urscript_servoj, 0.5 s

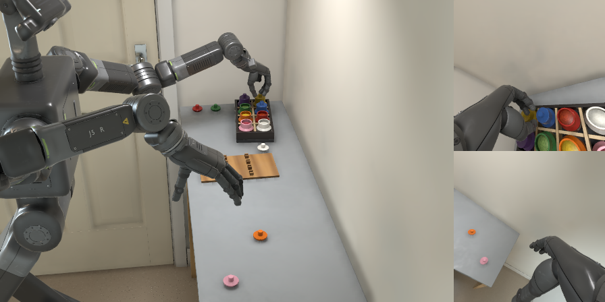R joints 3 119 14 124 98 -58 44, 383 -327 339, 0 0 -100, 100 0 0, 96, tips 15 -12 123, 21 106 124, 4 106 125, -13 107 122, -28 104 102. L joints 50 42 -12 58 27 -70 13, 598 561 112, 1 4 -100, -89 -46 -3, 16, tips 15 -32 124, 24 -64 126, 5 -62 125, -10 -41 58, -22 -41 53. Torso joints 346. Base. Camera 361 -1267 1030, 6 84 -53, 100 -7 -1
servoj([0.0587, 2.0703, 0.2511, 2.1693, 1.7160, -1.0187, 0.7701]) # right
rq_move(0) # right
set_thumb([0.015, -0.012, 0.123]) # right
set_index([0.021, 0.106, 0.124]) # right
set_middle([0.004, 0.106, 0.125]) # right
set_ring([-0.013, 0.107, 0.122]) # right
set_little([-0.028, 0.104, 0.102]) # right
servoj([0.8720, 0.7273, -0.2032, 1.0100, 0.4669, -1.2227, 0.2341]) # left
rq_move(213) # left
set_thumb([0.015, -0.032, 0.124]) # left
set_index([0.024, -0.064, 0.126]) # left
set_middle([0.005, -0.062, 0.125]) # left
set_ring([-0.010, -0.041, 0.058]) # left
set_little([-0.022, -0.041, 0.053]) # left
set_torso([0.346])
set_base([0.000, 0.000, 0.0000])

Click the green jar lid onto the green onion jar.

servoj([0.0597, 2.0714, 0.2528, 2.1672, 1.7194, -1.0204, 0.7677]) # right
servoj([0.5716, 0.9409, -0.0218, 1.2731, 0.5968, -1.3133, 0.3666]) # left
rq_move(206) # left
set_thumb([0.015, -0.031, 0.124]) # left
set_index([0.023, -0.064, 0.126]) # left
set_middle([0.006, -0.064, 0.126]) # left
set_ring([-0.010, -0.040, 0.065]) # left
set_little([-0.022, -0.039, 0.057]) # left
set_torso([0.345])
